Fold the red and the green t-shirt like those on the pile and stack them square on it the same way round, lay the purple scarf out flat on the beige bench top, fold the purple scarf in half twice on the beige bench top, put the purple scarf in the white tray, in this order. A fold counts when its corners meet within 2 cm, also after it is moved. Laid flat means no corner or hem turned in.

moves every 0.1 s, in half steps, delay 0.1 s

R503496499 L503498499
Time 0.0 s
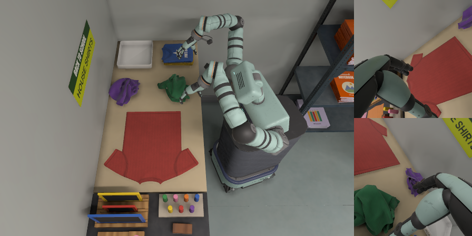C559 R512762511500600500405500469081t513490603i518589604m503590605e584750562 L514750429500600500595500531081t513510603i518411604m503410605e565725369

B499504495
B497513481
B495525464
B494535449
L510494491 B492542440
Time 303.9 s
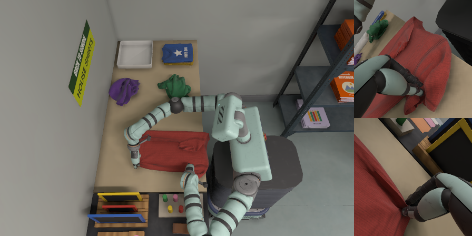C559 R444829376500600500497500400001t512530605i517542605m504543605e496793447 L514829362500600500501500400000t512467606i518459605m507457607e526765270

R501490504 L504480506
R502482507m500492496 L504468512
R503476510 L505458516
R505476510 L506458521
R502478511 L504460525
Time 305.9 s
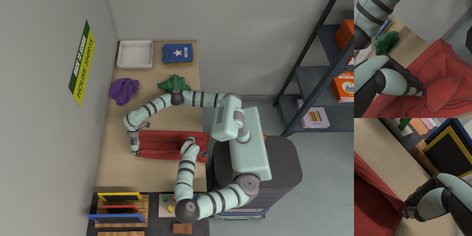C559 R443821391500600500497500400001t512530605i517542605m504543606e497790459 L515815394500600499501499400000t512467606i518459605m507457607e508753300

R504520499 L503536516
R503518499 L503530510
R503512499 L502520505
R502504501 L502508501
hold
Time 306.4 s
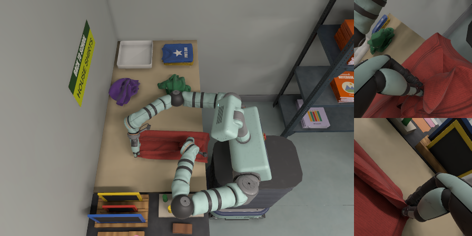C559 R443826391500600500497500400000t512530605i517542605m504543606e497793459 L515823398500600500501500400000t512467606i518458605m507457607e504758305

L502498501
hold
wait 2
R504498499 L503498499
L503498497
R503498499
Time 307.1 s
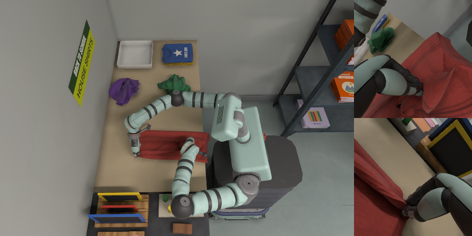C559 R443826391500600500497500400001t512530605i517542605m504543606e497793459 L515823397500600500501500400000t512467606i518458605m507457607e504758305

hold
hold
hold
L503498503
R503496499 L504498506
R504494499 L505496510
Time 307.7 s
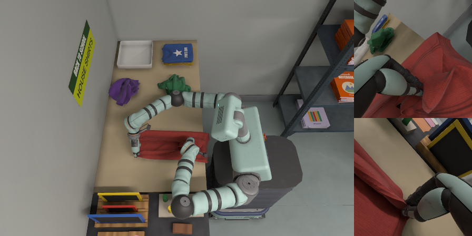C559 R443827391500600500497500400001t512530605i517542605m504543606e497793459 L515823398500600500501500400000t512467606i518458605m507457607e504758305

R504494501 L505496510
R502494501 L506496508
L504496506
L503498503i497517492
hold
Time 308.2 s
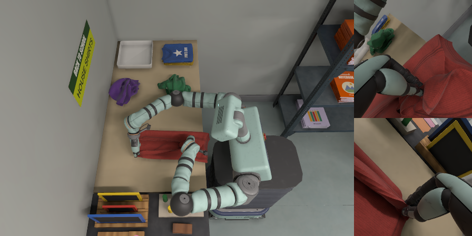C559 R443826391500600500497500400001t512530605i517542605m504543606e497793459 L516823400500600500501500400000t512467606i518458605m507457607e503758308

R504496501
hold
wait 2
Rt503518493i500491496m500496497 Lt503477492i497511495m497508496
Rt501504497i501505500m499507499 Lt501495497i499495500m497496498
Rt501490499i501516501m499517500 Lt501512499i500483500m497484499
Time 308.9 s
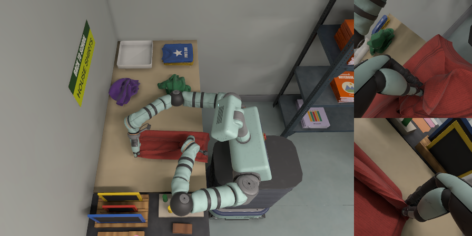C559 R443826391500600500497500400001t512530605i517542605m504544605e497793459 L516823400500600500501500400000t511467606i517458605m506457607e503758308

Rt501486500i500518501m499514500 Lt502517499i501481500m499484499
Rt500484501i500518499m500514500 Lt502520498i501481499m499486499
Rt500492500i500509499m500507500 Lt501511499i500491500m499491500
Rt500497500m500503500 Lm499496500
Lm500498500
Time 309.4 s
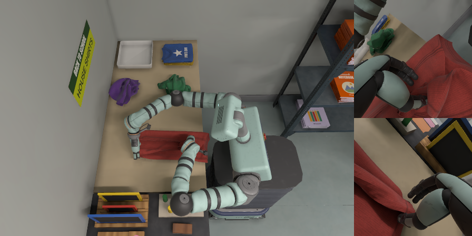C559 R443826391500600500497500400033t513516604i518562605m503562605e497793459 L516823400500600500501500400033t513484604i518437605m503439605e503758308

Li500501500
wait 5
R503494499501500498500 L503492499501500503500
R503492499503502499500 L503486499504500501500
R504484495508502501500 L504480495510502501500
R504476493515500501500 L506472489515500501500
R503474491517500499500 L505472485517500499500
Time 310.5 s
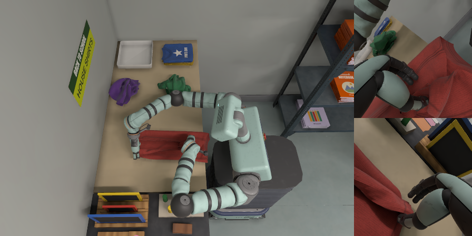C559 R443824391500600503496503400034t513516604i518563605m503562605e497791458 L516821400499600504500504400034t513484604i518438605m504438605e504758305

R504476489518500498500 L506476483517500499500
R504480489520500498500 L509480480519500500500
R502482488521500501500 L510484478521500501500
R502486488521500501500 L512488479521500501500
R503490486521500501500 L514492477519500500500
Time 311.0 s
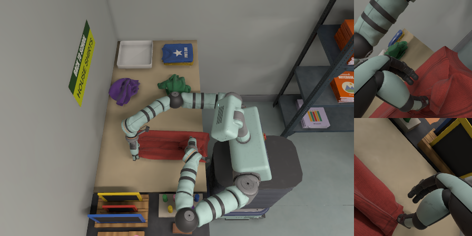C559 R443819388501597522497522403033t513516604i518563605m503562605e495781447 L517815394499597523500523403034t513484604i518438605m504438605e510763289

R504492489517500499500 L513494479517500499500
R504494493513500500500 L510496482513500500500
R503496497508500501500 L507498492506500500500
hold
hold
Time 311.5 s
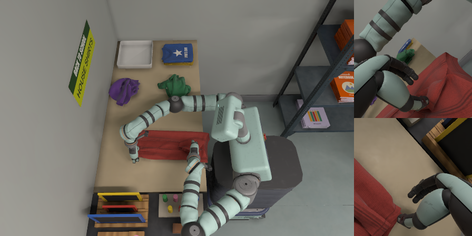C559 R443818386502594534497534406033t513516604i518563605m503562605e496779440 L520814390499594535500535406034t513484604i518438605m504438605e514767282

hold
hold
hold
L505498504
R505498504
hold
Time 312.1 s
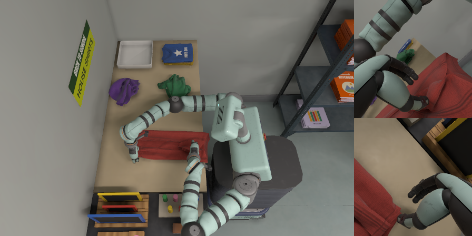C559 R443818386502594534497534406033t513516604i518563605m503562605e496779440 L520814390499594534500534406034t513484604i518438605m504438605e513767282

hold
hold
R503498503 L507500498498506499500t500504500i500496500m500496500
R504502508 L508502494498514499500t500509500i500491500m500491500e505480504
R504506514502500501500 L508506494498518499500i500491500m500491500
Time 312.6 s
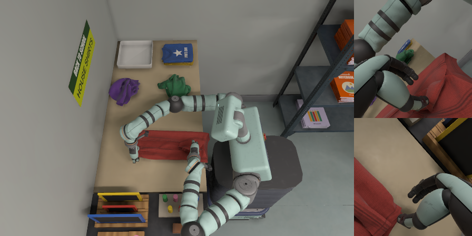C559 R443818386502594534497534406033t513516604i518563605m503562605e496779441 L520814390501594534497534406037t513486604i518436605m504436605e514765282

R504508518 L510508497496522501500
R504508520502498501500 L511508499496524501500
R503508522 L510510501496524501500
R504510520503500499500 L510512501496522501500
R503510522 L511512506497520501500
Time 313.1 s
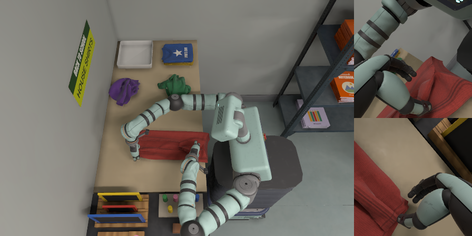C559 R443821391501593536497536407033t513516604i518563605m503562605e495781445 L522817389506595530479531407052t513493604i518428605m503428605e512768283

R504510527502500501500 L509514516
R504512527 L508516526
R502508526 L506512532498500499500
R502504524 L505504534
R503500522e502498513 L506500532e482492534
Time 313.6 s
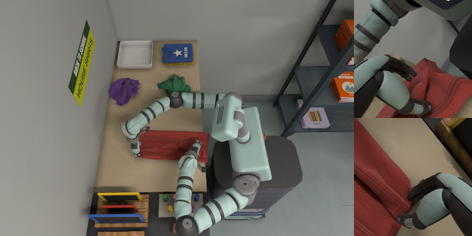C559 R443825397501593537497537407033t513516604i518563605m503562605e496783450 L524821393509596528471529409052t513493604i518428605m503428605e507772290

R504498520 L506498532e484492535
R504494520 L505496534e484496535
R504494520 L504494533e486498535
R502494520 L504494533e487498532
R502494520 L504492531e489498532
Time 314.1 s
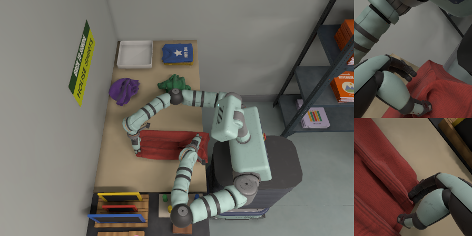C559 R444825403501593537497537407033t513516604i518563605m503562605e496782456 L524821402509596528471529409052t513493604i518428605m503428605e503769300

R502492518 L502490530e490496528
R502492518 L502490532
R502492518 L502492532
R504496518 L502494532
R504498518 L502496532
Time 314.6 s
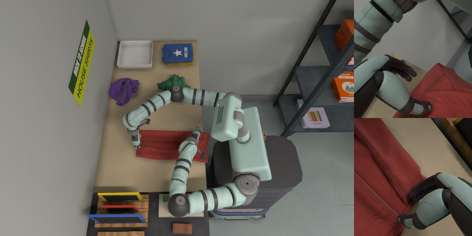C559 R443824409501593537497537407033t513516604i518563605m503562605e497782460 L524819412509596528471529409052t513493604i518428605m503428605e500766311

R502498518 L502496530
R503496516 L500496530
R502494518 L500494530
R502492518 L500492530
R502490518 L499490529
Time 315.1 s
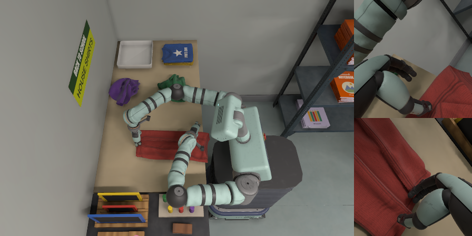C559 R443824413501593537497537407033t513516604i518563605m503562605e498782463 L523819420509596527471529409052t513493604i518428605m503428605e499766318

R502490513 L499490523
R503490510 L499490515
hold
hold
L503498499
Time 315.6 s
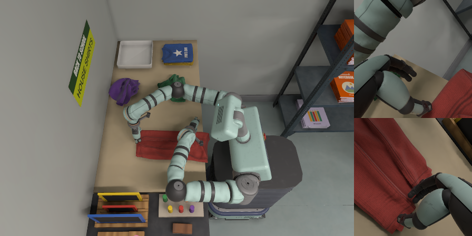C559 R443822417501593537497537407033t513516604i518563605m503562605e498781466 L523817425509596528471529409052t513493604i518428605m503428605e498766323

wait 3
L503498497
R503496497
L503496497
hold
hold
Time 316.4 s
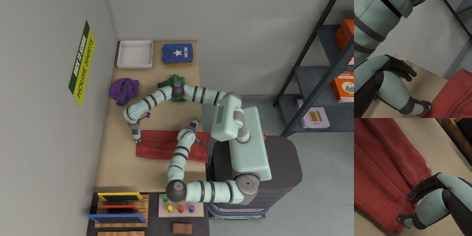C559 R443822416501593537497537407033t513516604i518563605m503562605e498781465 L522817425509596528471529409052t513493604i518428605m503428605e498766322

hold
R498484499496506501500t500499500m500501500 L500486487497492501500t500494500i500505500m500505500
R494472500491512501500 L496472473491484501500
R494460500489518502500 L490462461487476502500t500494500i500505500m500505500e528424474
R492456499486524504500 L484458454484472503500t500495500i500505500m500505500e536420468
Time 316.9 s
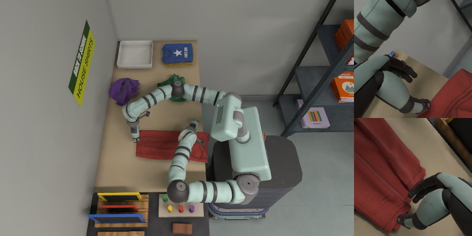C559 R442819416503594533491533406034t513516604i518563605m503563605e499780466 L521813421507597524479525406044t513489604i518432605m504432605e500759320

R488458498484524505500 L479458451484470503500t500498500i500502500m500501500e539430465
R487464500484524503500 L473464449485468501500t500491499i500506499m500503499e538446464
R487470500484524503500 L467474449485468501500t499501500i500501500m500501500e535456465
R488478498486524504500 L463482447485468501500t500494499i500505499m500503499
R488484498490526505500 L457486445489468501500t500502501i500499501m500501501
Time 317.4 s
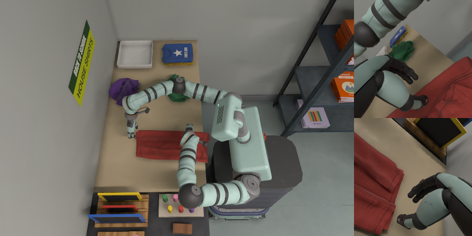C559 R438809416506598518468518407035t513515604i518563605m503563605e500777469 L513805407500599511508511401034t513483604i518437605m504436605e511740311

R488486498492526506500 L450490441494466500500i500499500
R488488498492526506500 L443492438494466498500
R489488496494526506500 L435490438494466498500
R489488496494526506500 L428492438496466499500
R489490496492526506500 L424494438496466501500e514504471
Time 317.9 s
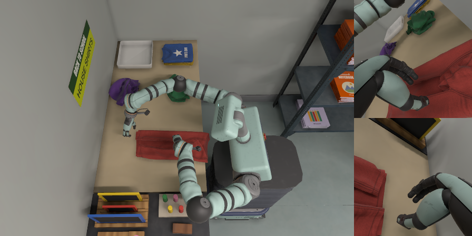C559 R434807415504600509445510417035t513515604i518563605m503563605e501777473 L496803390499600505539505408035t513484605i518437605m504437606e519737298

R489492496492524506500 L419494441494464500500
R489492496494524506500 L419494447494464498500
R487494495494526504500 L416496455496466499500
R487494495494526504500 L416496461496466501500
R487496494495528502500 L417498465496466501500
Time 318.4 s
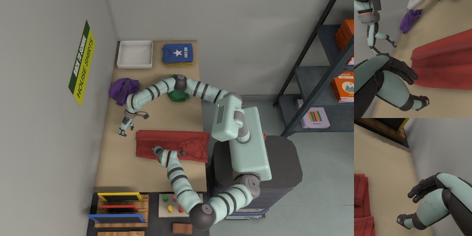C559 R430805413501600501426502432035t513515604i518563605m503563605e502776474 L473802375500600501567501426035t513484605i518437605m504437606e521738293

R490496492497528501500 L415498469497466501500e482502528
R489496490499528502500 L412500472499466502500e478504533
R489498490501530503500 L411502476499466502500e471512536
R489496490502530501500 L408504477499466502500e466516543
R487496487500528500500 L405506480499466504500
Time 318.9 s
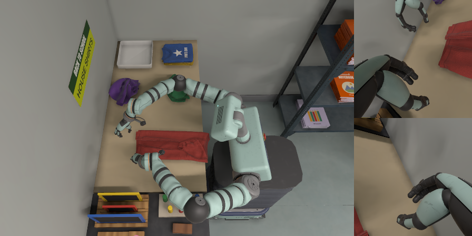C559 R425805410500600500409500458035t513515604i518563605m503563605e501773470 L446803365501600500589499455035t513484605i518437605m504437606e515740301

R488496485500528500500e492490468 L401508485499466504500
R489496488500528500500e493486466 L405508489499466502500
R492496491499522502500 L426506494499474502500
R496496492499514502500 L450506498499482504500
R499496496502508501500 L475502500
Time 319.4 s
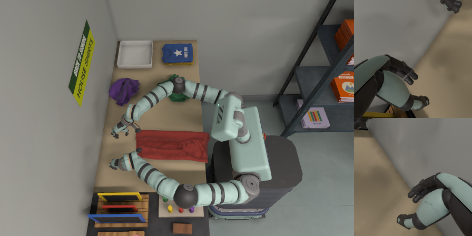C559 R422805408500600499402500478035t513515604i518563605m503563605e500770465 L425805362501600500598499479035t513484605i518437605m504437606e507746312

R503496499
hold
hold
hold
hold
R502498501 L501498503
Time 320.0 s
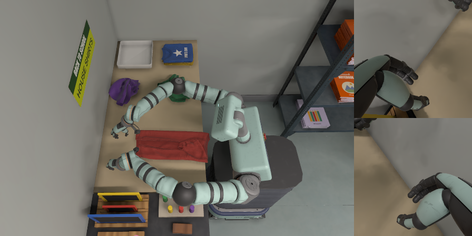C559 R422805407500600500402500480035t513515604i518563605m503563605e499770463 L423806362500600499598500481035t513484605i518437605m504437606e506747315

hold
hold
hold
B497498500
B488493500
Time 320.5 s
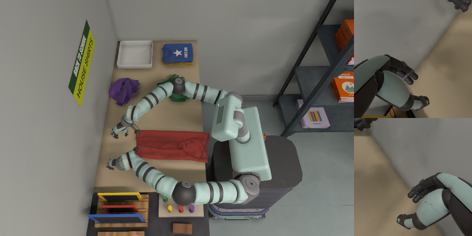C559 R422806407500600500402500480035t513515604i518563605m503563605e499770463 L422806363500600500598500481035t513484605i518437605m504437606e506748315

B475485500
B464478500
B456474500
B451472500
B451472500
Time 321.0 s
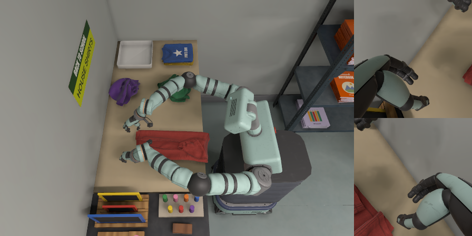C559 R440805418499600500402499480035t513515604i518563605m503563605e514769473 L440805373499600499598500481035t513484605i518437605m504437606e521747324

B456474499
B465478499
B475485500
B488493500
R498500493
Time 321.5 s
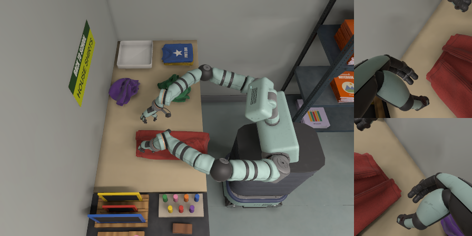C559 R460805431499600500402499480035t513515604i518563605m503563605e536770485 L460805386499600499598500481035t513484605i518437605m504437606e542748338

hold
L501498498
hold
hold
hold
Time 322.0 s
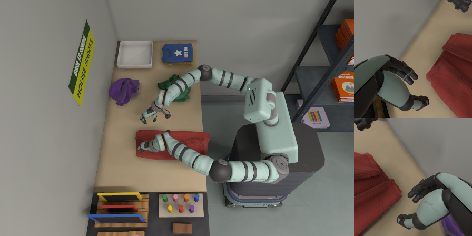C559 R459805430500600500402500480035t513515604i518563605m503563605e536770486 L459806385500600499598500481035t513484605i518437605m504437606e543748338

hold
hold
hold
R492506497500498500500 L494506504500502500500
R479516493500496500500 L484516509
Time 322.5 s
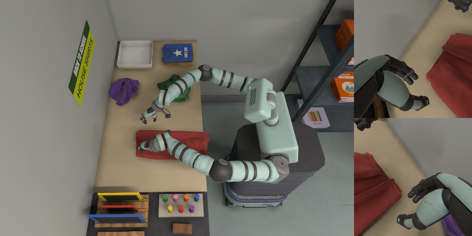C559 R458806430500600500402500480035t513515604i518563605m503563605e536770485 L459806385500600500598500480035t513484605i518437605m504437606e542749338

R468530487500496500500 L475530512500504500500
R464536488500494500500 L470536513502506501500
R468540489499494502500 L473540512502506501500
R474542489499494502500 L479542512500506500500
R482544492 L485544512499504502500
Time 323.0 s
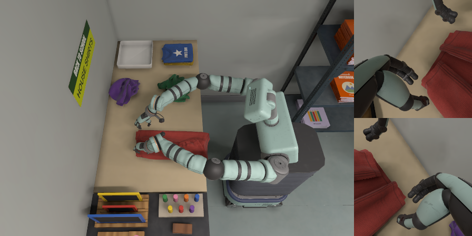C559 R449817427500600500403500475035t513515604i518563605m503563605e533778474 L451817389501600500597499475035t513484605i518437605m504437606e536761345

R487546494 L487546508
R493538496 L492538506
R499526497 L497526503
R503510499 L502510501
R504500499
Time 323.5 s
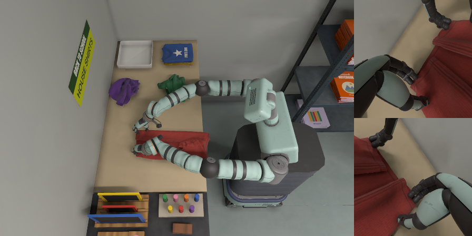C559 R446827425500600500403500474035t513515604i518563605m503563605e533783469 L447827391500600500597500475035t513484605i518437605m504437606e534769349

R506496500500498500500
hold
L504498499
hold
hold
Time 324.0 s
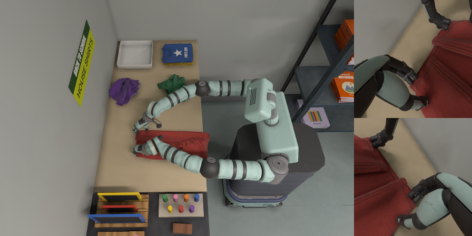C559 R446827425500600500404500473035t513515604i518563605m503563605e533783469 L448827390500600500597500475035t513484605i518437605m504437606e534769349

R506494500 L507496498
hold
hold
R506496500 L506496500
hold
hold
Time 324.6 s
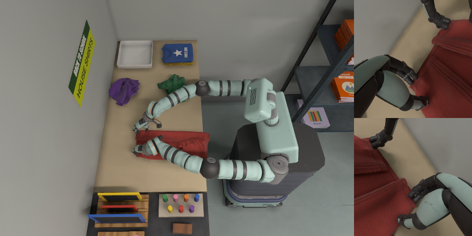C559 R446827425500600500404500473035t513515604i518563605m503563605e533783469 L448827390500600500597500475035t513484605i518437605m504437606e535768348

hold
R504500501 L504500499
L504504499
R506500500 L504506499
L504504499
R506498500 L506504500
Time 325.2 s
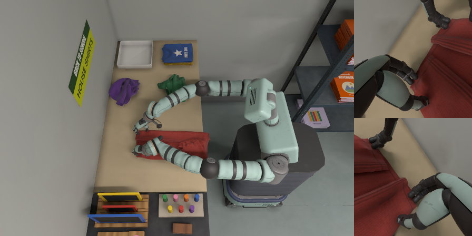C559 R446827425500600500404500473035t513515604i518563605m503563605e533784469 L448828390500600500597500475035t513484605i518437605m504437606e534769348

R504500501 L506506500
L504504499
R504500499 Lt500501499m500500499
R504500499 L504504499i500501500
R504500499
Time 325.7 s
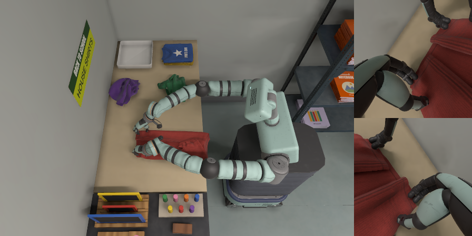C559 R446828425500600500404500473035t513515604i518563605m503563605e533784469 L448828390500600500597500475035t513484604i518437605m504437605e534770348

R504500501 L504504499i500501501
Lm500499501
Lt500495500i500503500m500500501
Lt501492499i500505499m500502500
Ri500501500 Lt501493500i500504499
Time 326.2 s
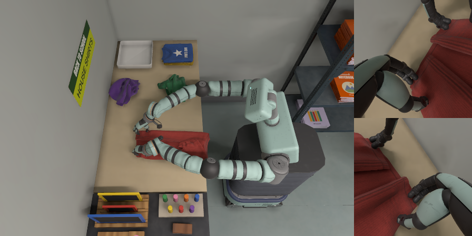C559 R446828425500600500404500473035t513515604i518563605m503563605e533784469 L448828390499600500597501475033t513483604i518438606m504437605e534770348

R504498499 Lt500497500
Rm500501500 Li500501500
Rt500504500i500497500m500496500 Lt500497500i500503500m500501501
R504500501t500505500i500496500 Lt501490498i500507499m500504500
Ri500496500m500495500 Lt501482495i500513497m500507499
Rt500504500i500496500m500495500 Lt501482494i500513496m500507498
